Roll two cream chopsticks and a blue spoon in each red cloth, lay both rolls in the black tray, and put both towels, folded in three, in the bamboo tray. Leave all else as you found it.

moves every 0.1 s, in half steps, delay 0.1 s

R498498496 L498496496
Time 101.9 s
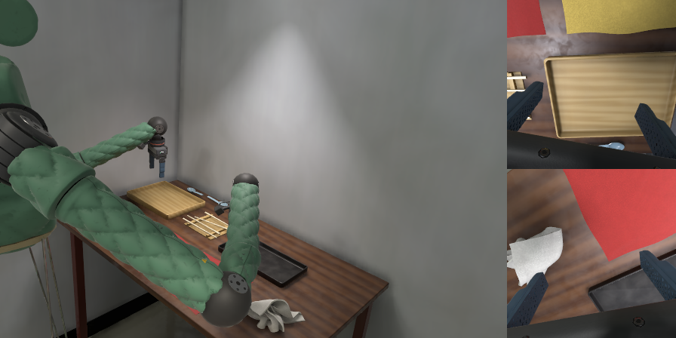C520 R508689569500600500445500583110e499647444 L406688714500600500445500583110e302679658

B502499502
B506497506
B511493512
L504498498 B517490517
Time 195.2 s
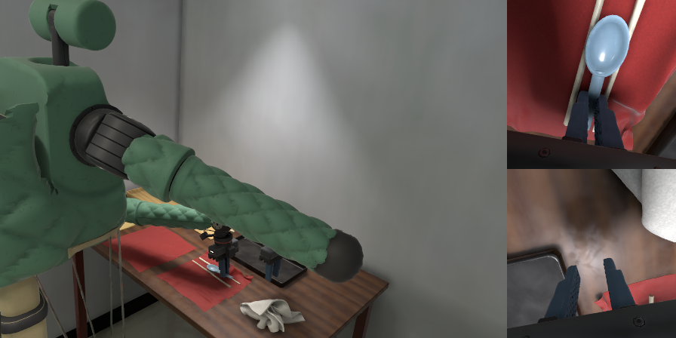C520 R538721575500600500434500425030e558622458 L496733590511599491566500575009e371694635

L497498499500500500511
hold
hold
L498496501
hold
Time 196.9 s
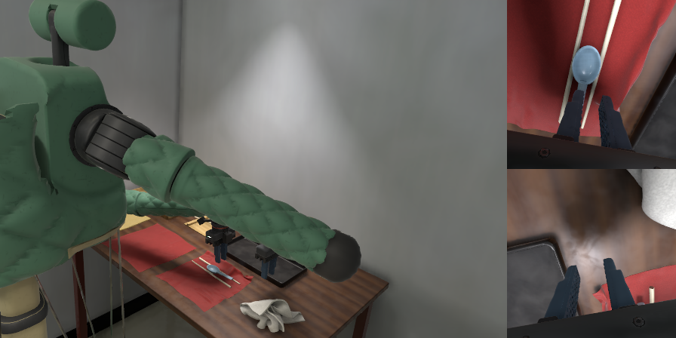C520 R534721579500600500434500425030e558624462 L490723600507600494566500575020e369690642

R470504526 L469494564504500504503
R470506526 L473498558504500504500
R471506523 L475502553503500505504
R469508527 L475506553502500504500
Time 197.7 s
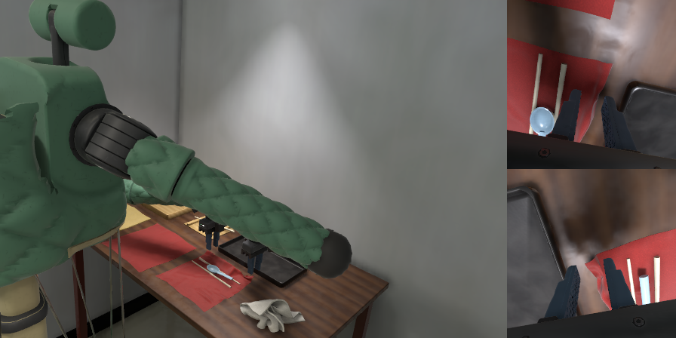C520 R522726591500600500434500425030e557632475 L480725625501600499566500575030e358684653

R484504512 L489508523
R490502507
L496498502
hold
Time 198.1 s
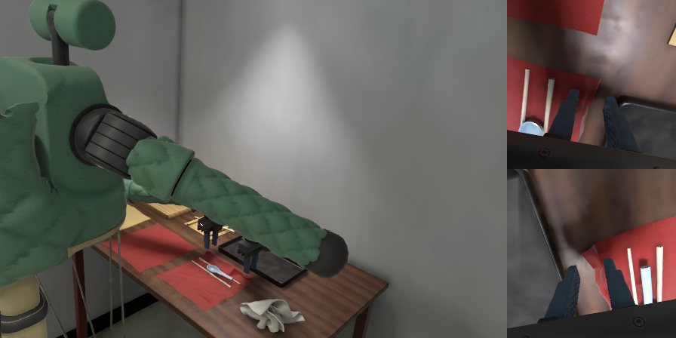C520 R519728593500600500434500425030e556634479 L479727629501600500566500575030e355682655

R497496499
hold
hold
R496496502
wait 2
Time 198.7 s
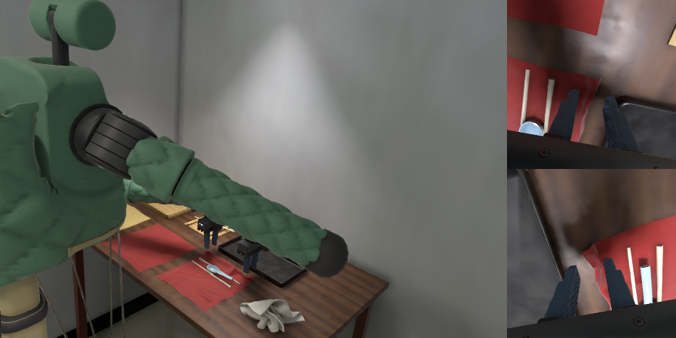C520 R519727594500600500434500425030e556634479 L479727629501600500566500575030e355682655

hold
R497502499 L498502501
R496508500500500500497 L498508501500500500497
R496514502 L498514501
R498518501502500499496 L500518500
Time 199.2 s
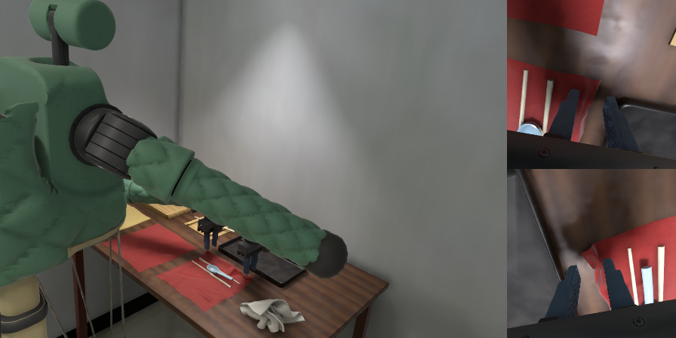C520 R519729594500600500434500425027e556635479 L479729629501600500566500575028e355683655

R498518501 L500520500500500500497
R498518501 L500520500500500500496
R498518501 L500518500
R498514501500500500497 L500516500
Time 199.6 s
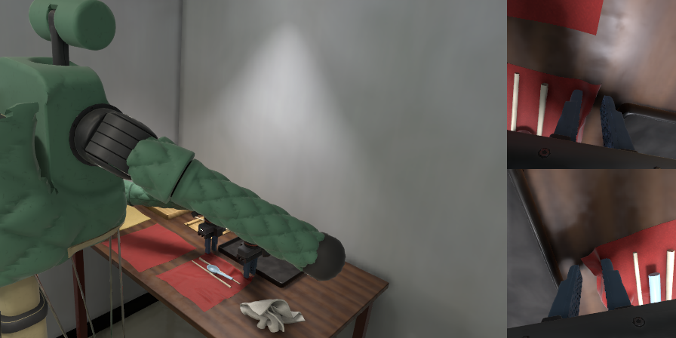C520 R519734594500600500434500425025e555637480 L479734629500600500566500575023e355684654

R498510501 L498512501
R498506501 L498506501
R496502500 L497502499
hold
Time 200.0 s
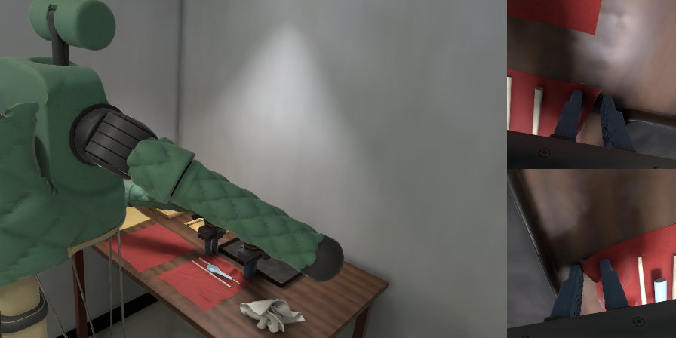C520 R519736594500600500434500425022e554638481 L480736630500600500566500575023e355684653

R497498499
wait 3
R497498499499500498495 L497498499500500500495
R496498497 L496498497
R494498496500500500500 L496498496
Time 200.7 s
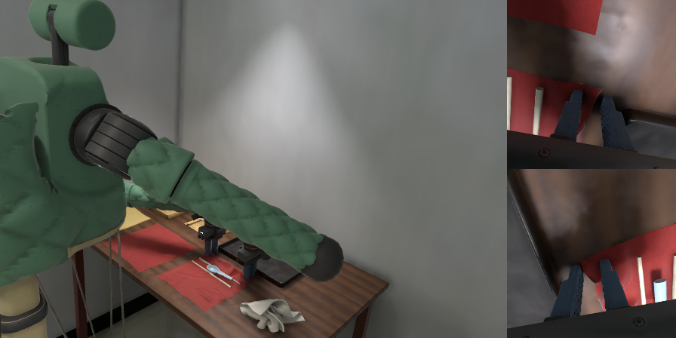C520 R519736594500600500434500425022e554638481 L480736630500600500566500575023e355684653

R494498496500500500495 L494498496500500500495
hold
R497498499500500500497 L497498499502500499496
hold
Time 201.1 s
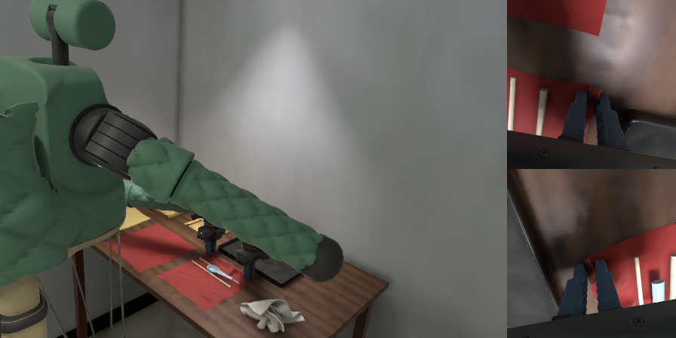C520 R518736593500600500434500425012e554639480 L479736629500600500566500575014e355684653

R497498499500500500497 L497498499500500500497
hold
R497498499500500500497
hold
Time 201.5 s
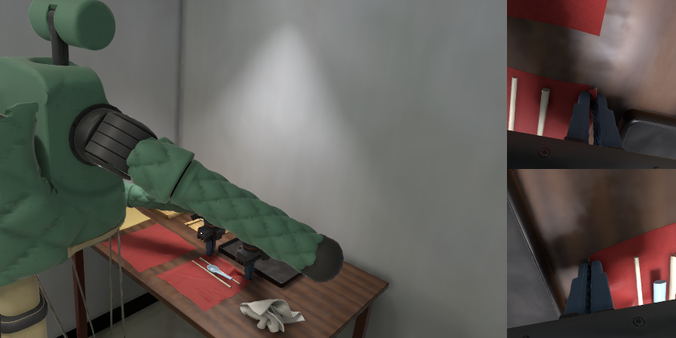C520 R518736593500600500434500425002e554638480 L479736629500600500566500575007e355684653

hold
R497498499500500500505
hold
hold
hold
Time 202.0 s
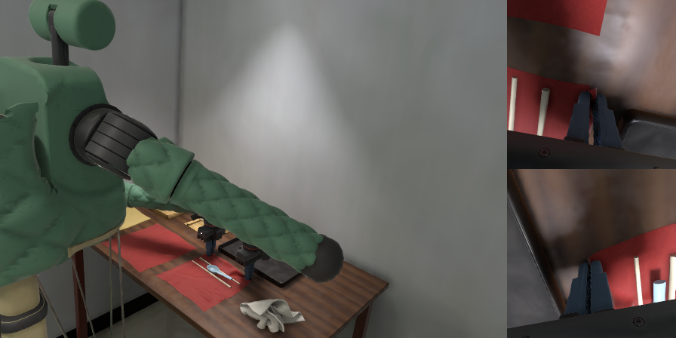C520 R518736593500600500434500425002e554638480 L479736629500600500566500575007e355684653

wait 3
R497492499 L497492499
R497486499 L496486497
R496480497 L496480496
R493476495501500497500 L493476495
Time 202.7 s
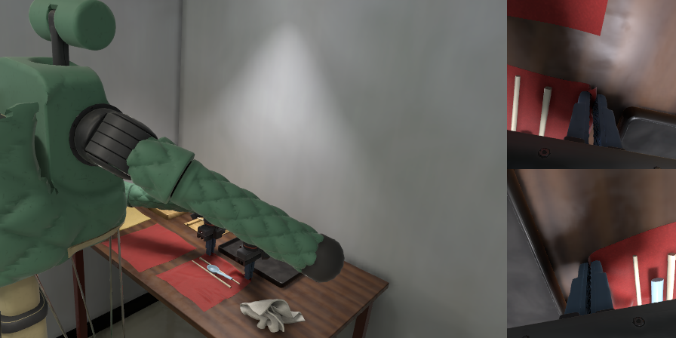C520 R518735593500600500434500425002e554638480 L479735628500600500566500575007e355684653

R492474493504500496500 L490476494504500496500
R491476491508500494500 L489476492507500492500
R488478490508500494500 L488478488507500492500
R488480488509500491500e504492489 L489480487509500491500
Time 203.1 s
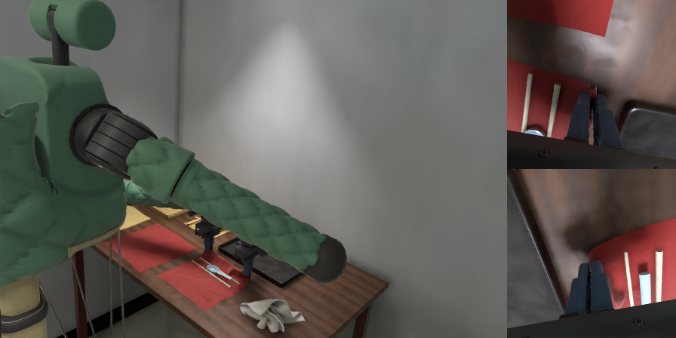C520 R517730591503600504434505425002e555636477 L477730627504600504566495575007e353684654

R488484488513500489500 L489484487513500489500
R488484488515500486500 L488486488514500488500
R487486487517500485500 L487486487517500485500
R484488486517500485500 L487488487519500484500
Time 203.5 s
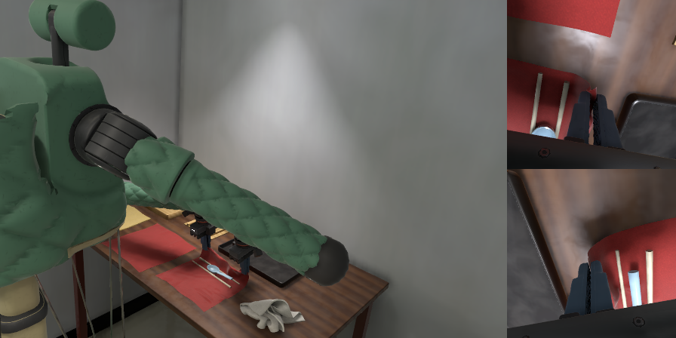C520 R515727589512598514435518426002e555635472 L475727624512598513565482574007e349684654

R486490485517500485500 L487490487519500484500
R487494487519500484500 L486494485519500484500
R487498487521500483500 L485498487519500484500
R487500487522500480500 L485502487521500483497
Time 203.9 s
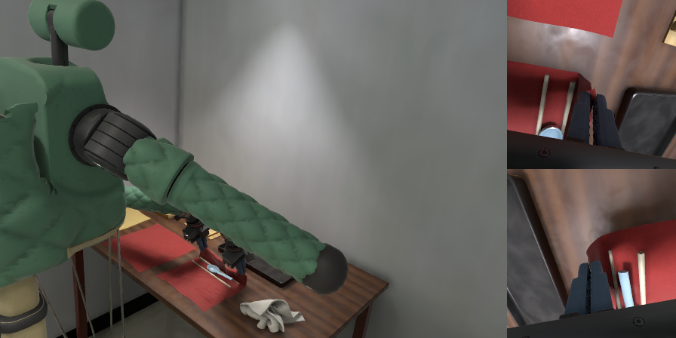C520 R512726586524593527439536430002e554636465 L472725621524593527561464570003e343685654

R487500487522500480500 L488500488522500480500
R485500487522500480500 L486502485522500480500
R485502487522500480500 L486502485522500482500
R487504487522500482500e486518480 L488502488522500482505
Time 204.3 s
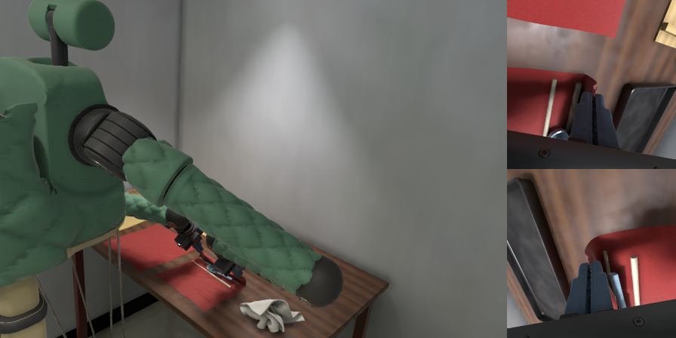C520 R509726583537583541445555437002e550640459 L470726618537583541555445563002e337686651

R488504488522500482500 L488504488522500480500
R488504488522500480500 L488506488522500480500
R488506488520500481500 L488506490520500481500
R488506490519500484500 L490506489517500485500
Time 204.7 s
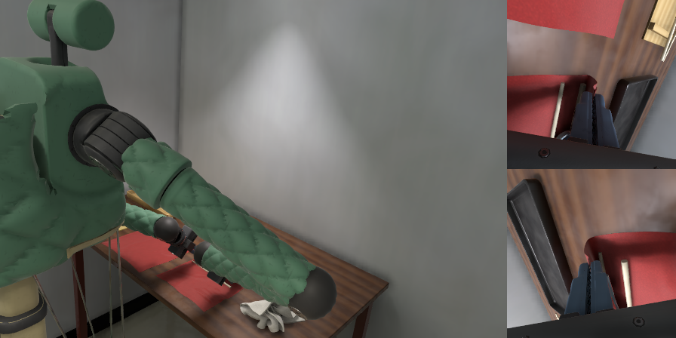C520 R507728580547570554454571447002e547645454 L467728616548570554545428553002e332688648

R492504493514500488500 L491506491514500488500
R494502496510500493500 L495504494509500491500
R496500497504500496500 L497500499504500496500
hold
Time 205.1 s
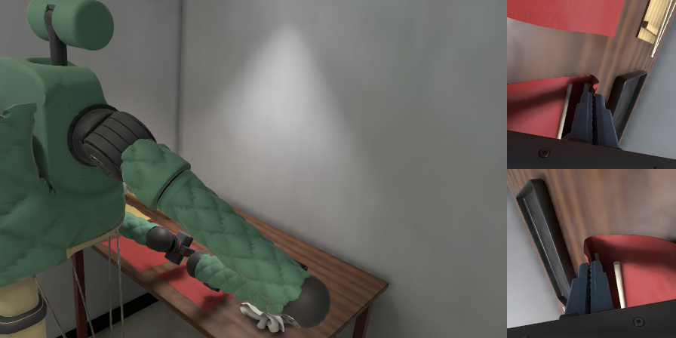C520 R506729579552561560460579454002e544649451 L466729614553561560539420546002e329690646

hold
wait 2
R497498499502500499500 L496500497
R496500497 L495502498502500499500
R494502496503500496500 L494502496503500496500
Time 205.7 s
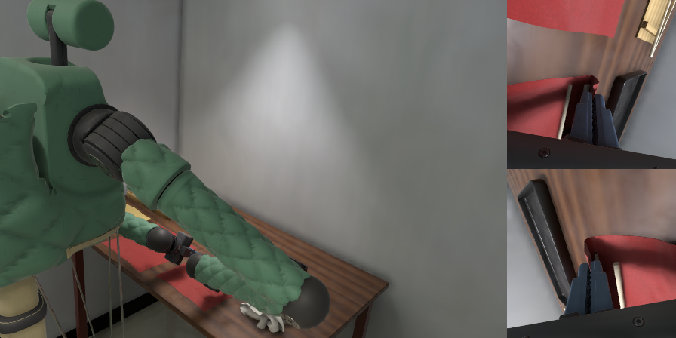C520 R506729579553560560460580455002e543649451 L466729614553560560539420546002e329690645

R494504496 L494502496
R494504496 L494504496504500498500
R494502496502500499500 L496502496
R496500497504500498500 L496502496
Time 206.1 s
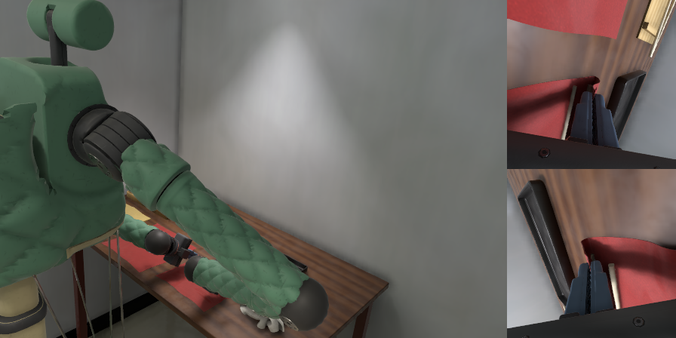C520 R505730578553559561461581456002e542650450 L465730614554558561538419544002e328691645

R496500497 L496500497501500497500
hold
hold
hold
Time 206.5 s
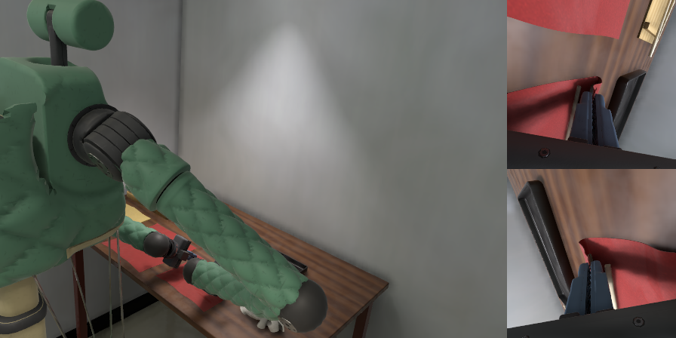C520 R505731578554557562462582457002e542651450 L465731613554557562537418543002e328691644

hold
R497496499499500498510 L497496499500500500510
R496494497 L496494497
hold
hold
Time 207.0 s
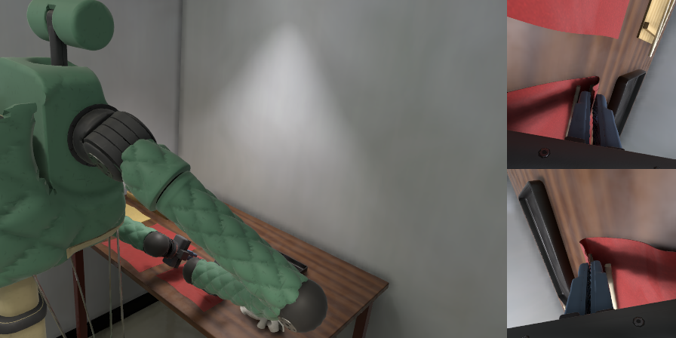C520 R505731577554557561462582457005e542651450 L465731613554557561537418543013e328691644

hold
hold
hold
hold
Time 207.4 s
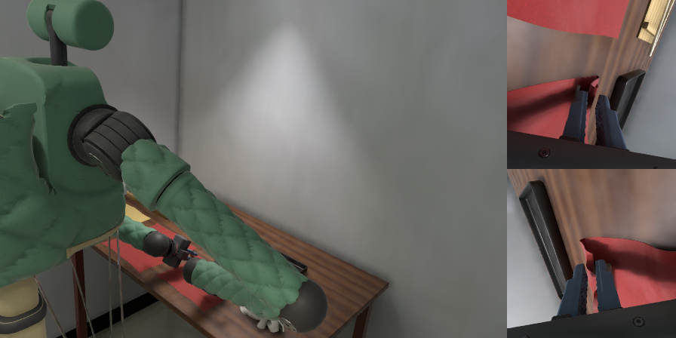C520 R505731577554557561462582457012e542651450 L465730613554557562537418543012e328691644

R490490494499500503500 L490492494498500501500
R483484484497500504500e506488499 L483484484497500504500e500496504
R479480475496500504500 L477480476494500505500e499498503
R474478470492500506500 L474480470490500507500e497500499
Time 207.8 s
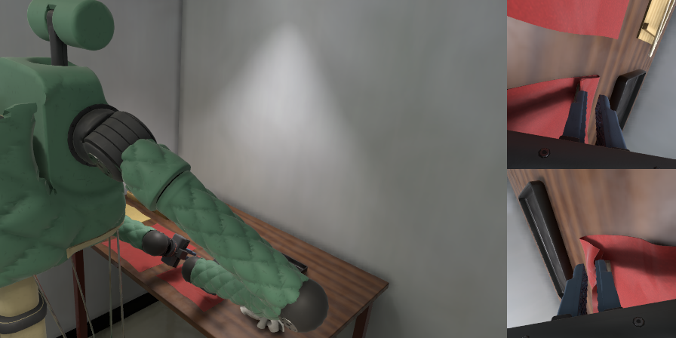C520 R503729576553559561461581456012e542649449 L463729611554558561538419544012e327691644

R472482471486500512500 L474484470486500512500
R472486474479500517503 L474486470481500516503
R471490477478500518500 L476490469480500519500
R471492477478500518505 L478490469478500520500
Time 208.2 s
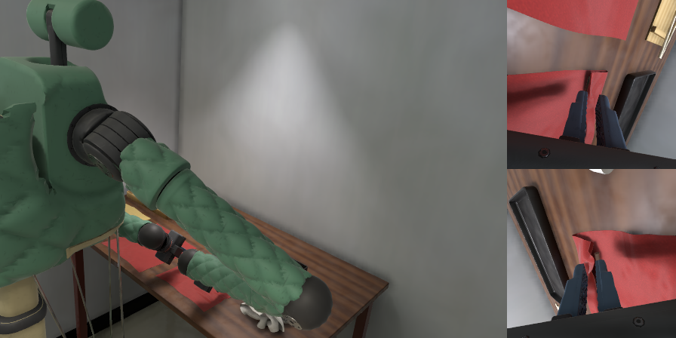C520 R497726570548569554454572448012e544646447 L458726605548569554545428552015e326691644

R472492476478500520500 L480492468478500518500
R473492478478500518500 L481494467478500518503
R471494478478500518500 L481494471478500520500
R474496479478500520500 L482496473478500520500
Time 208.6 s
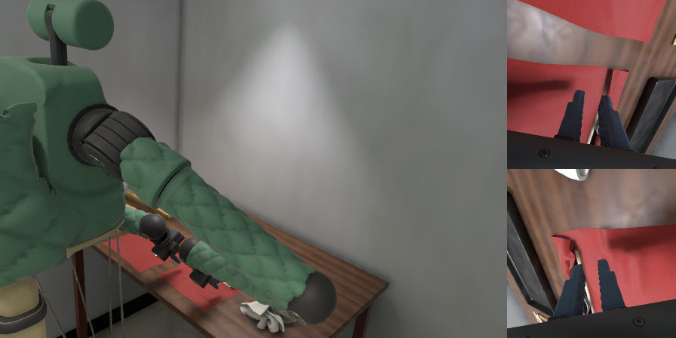C520 R492724565537583542445556437017e546643448 L454724598537583541554444563018e328693641

R474498479478500520500 L482500473478500518500
R474502479478500518500e512490519 L481502471478500518500
R474504479478500518500e511492522 L480504474478500520500
R477506480478500518500 L481508476478500520500
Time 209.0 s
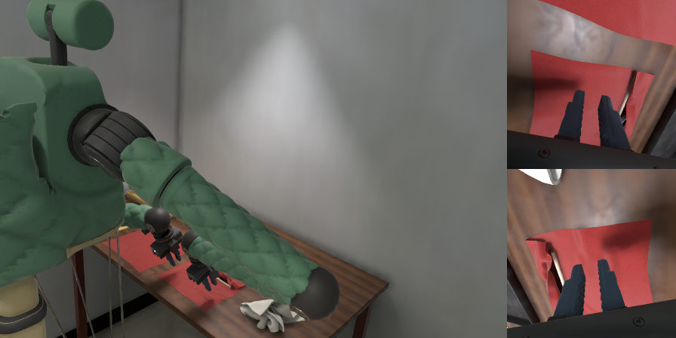C520 R486725560524593527439536430017e548641450 L450725592524593527561464570018e329695639

R477510480478500520500 L481510476478500520500
R476512483478500520500 L483512475479500517500
R476512483479500517500 L484512477481500516500
R479512486482500513500 L486512480483498515500
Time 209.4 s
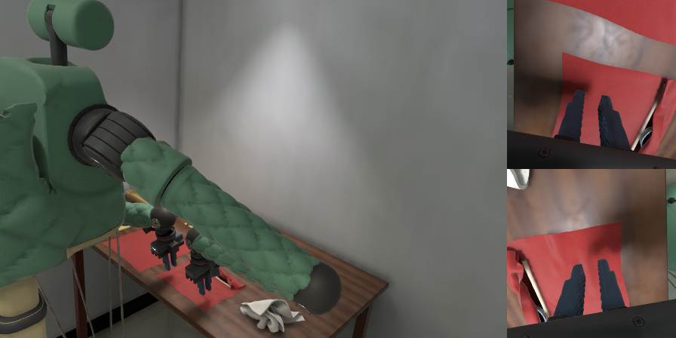C520 R481727556510599512435515426017e549641453 L447727586510599511565485574018e330697636

R485510487486500512500 L488510486486498512500
R489508492489500510500 L493508490488500508500
R494502496 L496502496
hold
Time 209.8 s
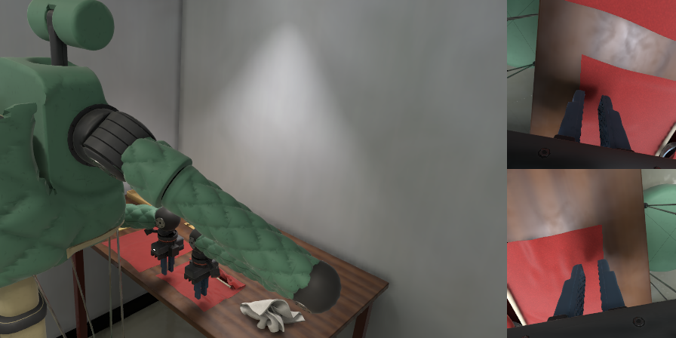C520 R478730553501600501434501425017e549642455 L445730583501600500565499576018e331698633

hold
R497498499
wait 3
R497500499
hold
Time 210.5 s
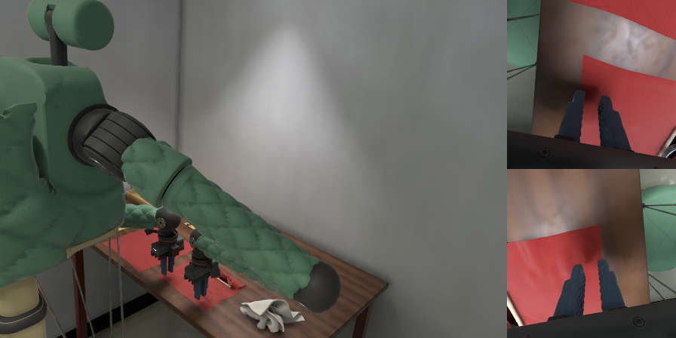C520 R478730553500600500434500425017e549642456 L445730583501600500565500576018e331698633

hold
hold
R497500499 L497502499
R497504499 L497508499
R497510499 L497510499
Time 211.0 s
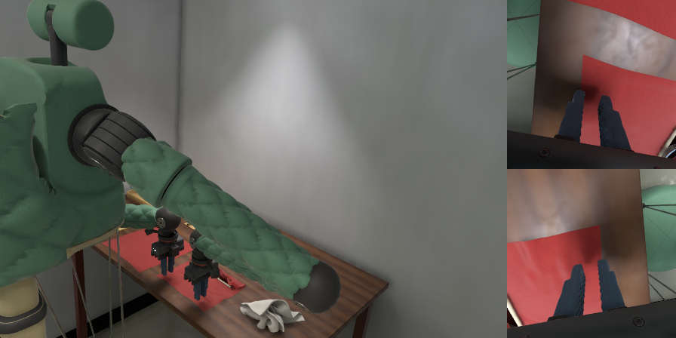C520 R478731553500600500434500425017e549642455 L445730583501600500565500576018e331698633

R497512499 L498512501
R497512499 L498514501
R497512499 L497514499
R497512499 L497512499
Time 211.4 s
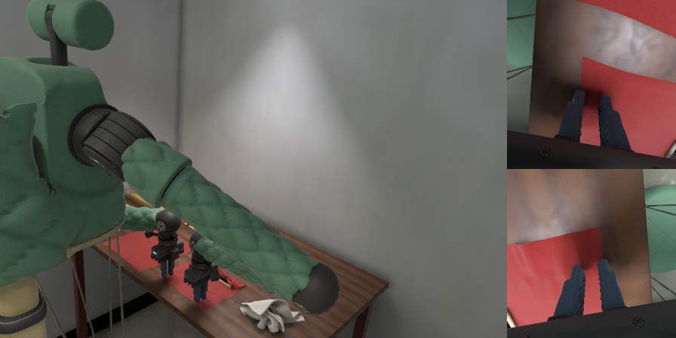C520 R478734553500600500434500425017e548643456 L445734583501600500565500576018e330699632

R497510499 L496510502
R497506499 L496508502
R498504501 L497506499
hold
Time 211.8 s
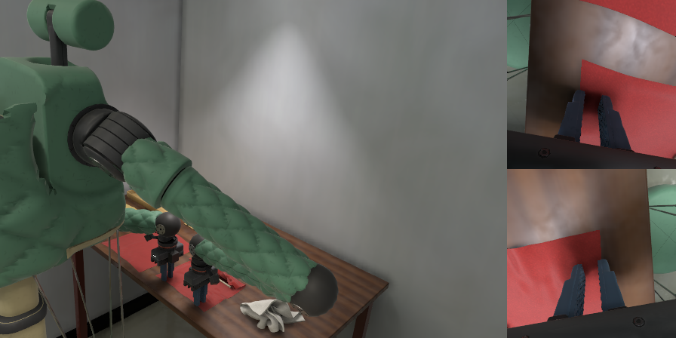C520 R478736553500600500434500425017e548644456 L444736583501600500565500576018e329699632

hold
hold
R499500503500500500493 L501502502500500500493
R500500504 L502502504
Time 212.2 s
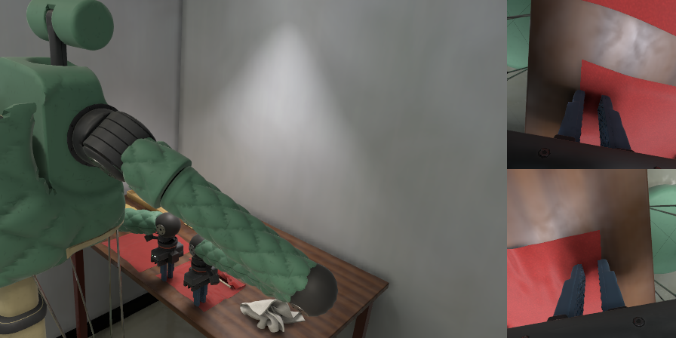C520 R478736553500600500434500425017e548644456 L445736583501600500565500576018e329699632

R502500504 L502502504
R502500504500500500497 L500502504500500500496
L500502504
R499500503500500500497 L499502503500500500497
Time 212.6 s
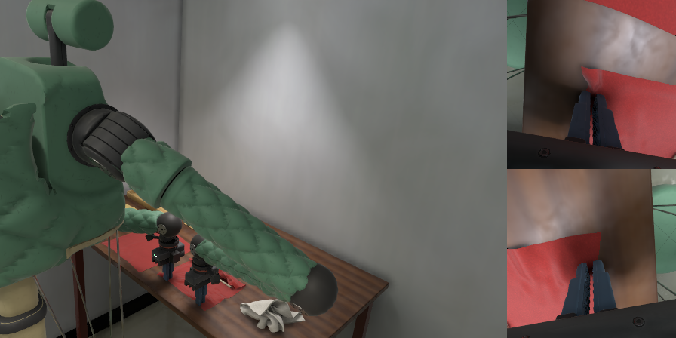C520 R479736553500600500434500425006e548644456 L445736583500600500565500576006e330699632

hold
hold
hold
R498500501501500497497
hold
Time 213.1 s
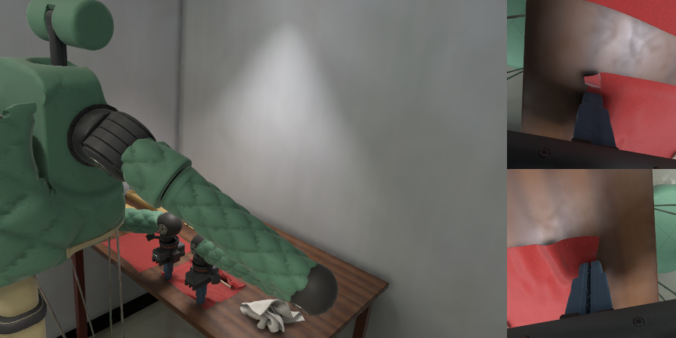C520 R479736554500600500434499425001e548644456 L445736584500600499565500576000e330699632

R497500499500500500500
R497500499500500500504
hold
hold
hold
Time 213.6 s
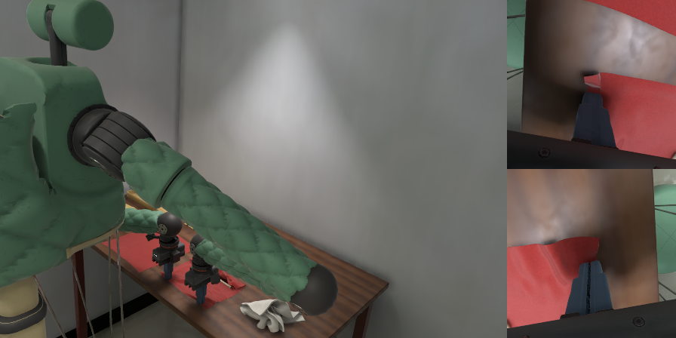C520 R479736554500600500434500425001e548644456 L445736584500600499565500576000e330699632

hold
hold
R499496498 L498496501
R500490500 L498492501
R500488500 L497490499
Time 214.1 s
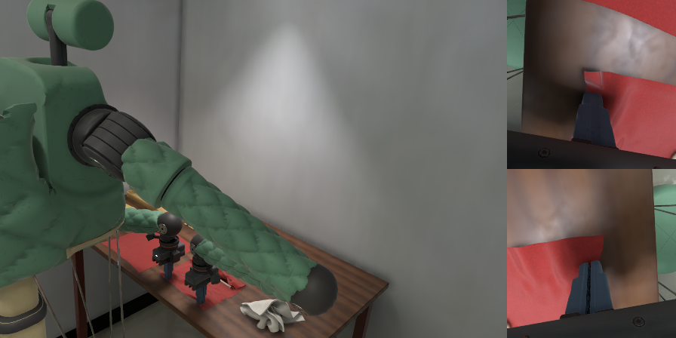C520 R479736554500600500434500425001e548644456 L445736584500600500565500576000e330699632

R498490501500500500513 L497490499502500499514
R498492501 L498492501
R499494503500500500527 L502496504500500500528
R503498505 L504498507
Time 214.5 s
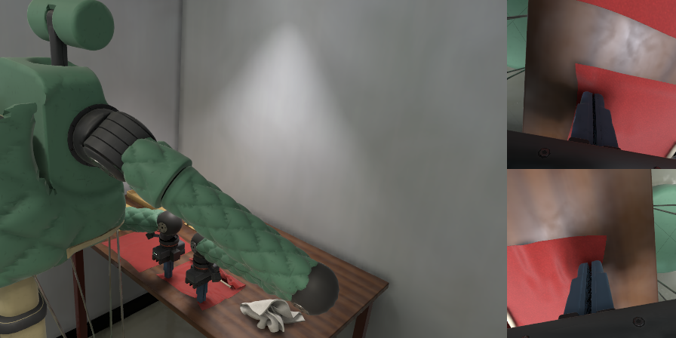C520 R479735554500600500434500425013e548643456 L445735584500600500565500576012e331698633

R504498507 L504498507
hold
hold
R497498499
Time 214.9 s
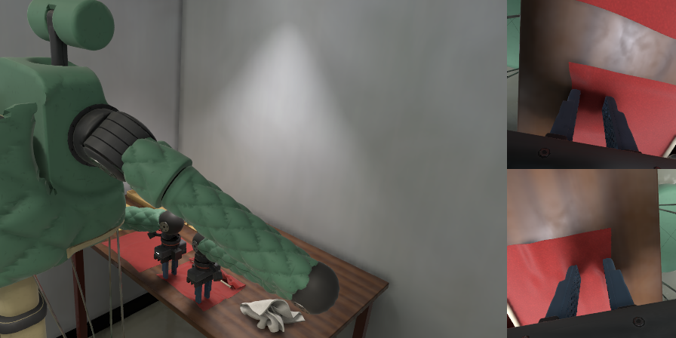C520 R480734555500600500434500425028e548643457 L446735585500600500565500576028e331698633

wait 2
R496502497 L497502499
R496506496e503498505 L496506497
R493508495 L495508494
R494508496 L493508495
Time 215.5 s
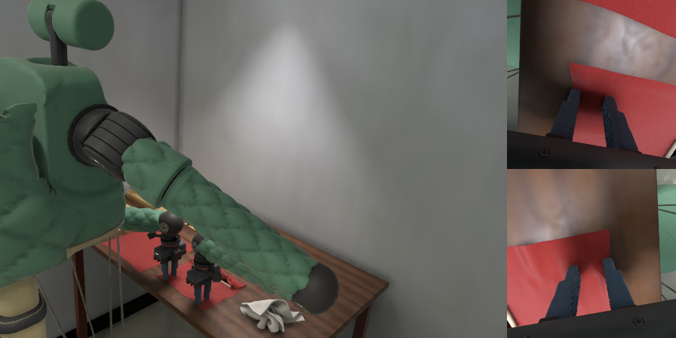C520 R480735554500600500434500425028e548643457 L446736585500600500565500576028e331698633

L495504498
hold
R497500499
hold
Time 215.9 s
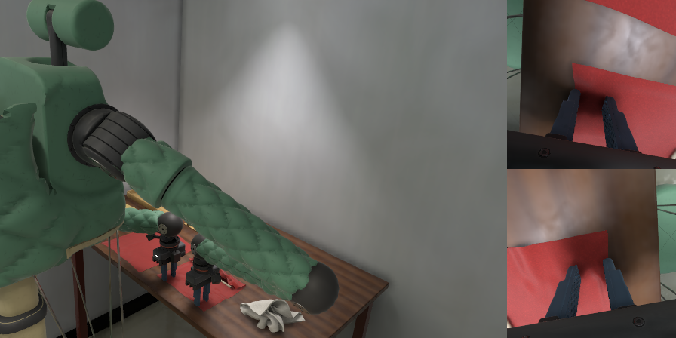C520 R479736554500600500434500425028e548643457 L446736584500600500565500576028e331699632

R497500499500500500496 L498502501500500500496
R498500501
R498500501500500500493 L499502503500500500493
R501500502
R501500502500500500495 L500502504502500499495
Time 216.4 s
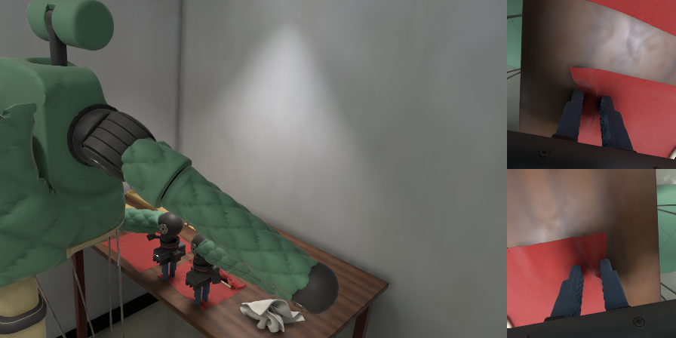C520 R479736554500600500434500425021e548643457 L446736584500600500566500576021e331699632

R501500502
R499500503499500498496 L500502504500500500496
R500500504
R502500504500500500497 L499502503500500500497
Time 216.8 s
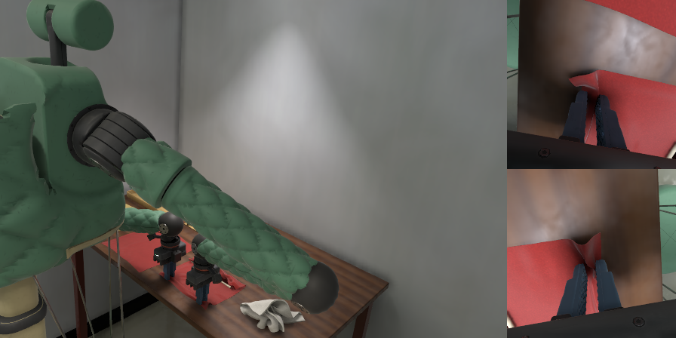C520 R480736555500600499434500425013e548643457 L446736585500600500566500575012e331698633

L499502503
R501500502502500499497 L502502504500500500497
hold
R501500502500500500497 L499502503
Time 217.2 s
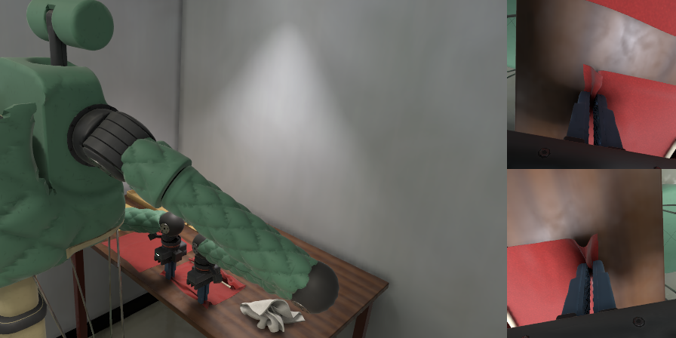C520 R480736555500600500434500425006e548643457 L447736585500600500566500575007e332698633

L499502503
R499500503 L500502504502500499497
R499500503 L499502503502500499504
L498502501500500500504
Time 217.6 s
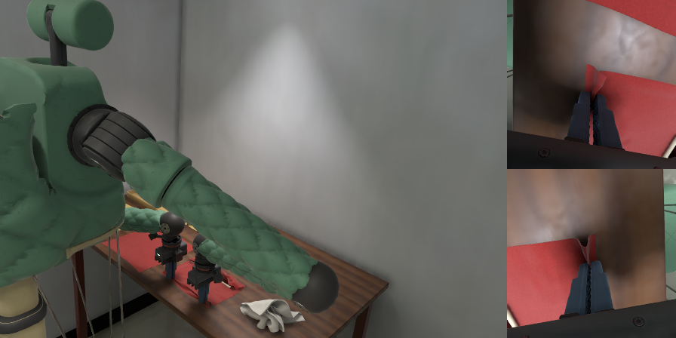C520 R480736555500600500434500425002e549643458 L447736586500600500566500575006e332698633

hold
hold
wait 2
R498490501504500496500 L498492501503500496500
R501476502508500494500 L499478503507500492500
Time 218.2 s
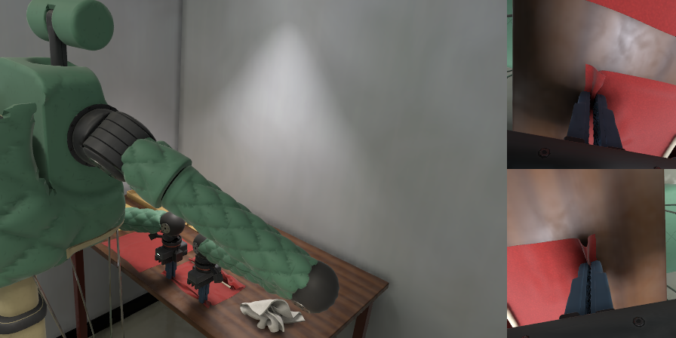C520 R481736555500600500434500425002e549643458 L447736586500600500566500575007e332698633

R504462507509500491500 L501464506511500490500
R507454510513500489500 L504454509513500489500
R511452513511500490500 L509452513511500490500
R512454514509500491500 L512454516510500493500
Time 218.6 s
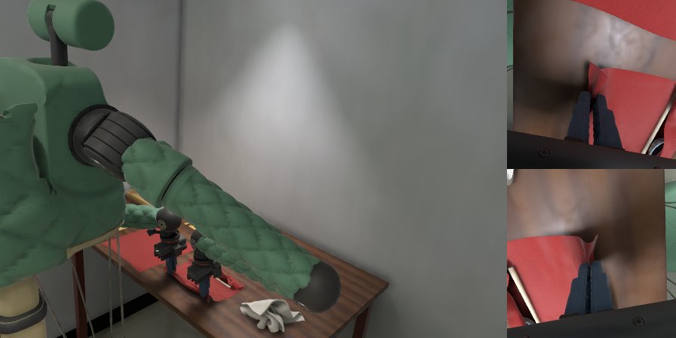C520 R482730557506600507434509425002e549641455 L448730587507600507566490575007e332697635

R514454520505500493500 L514456520506500495500
R514456520503500496500 L514458520504500498500
R515460522 L515460522
R518464522 L518462522
